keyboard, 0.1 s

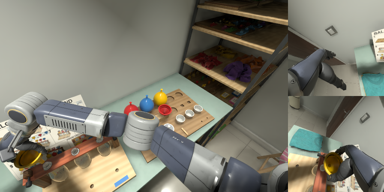R -405 462 174, 1 100 0, -98 0 -21, 80, tips 15 0 125, 24 95 126, 6 94 125, -10 43 56, -22 41 51. L -690 304 -44, 1 100 0, 87 0 -49, 96, tips 15 12 123, 21 -106 124, 4 -106 125, -13 -107 122, -28 -104 102. Base. Camera 1548, 0 70 71, 100 0 0

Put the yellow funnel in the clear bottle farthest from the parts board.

R> f3 x15
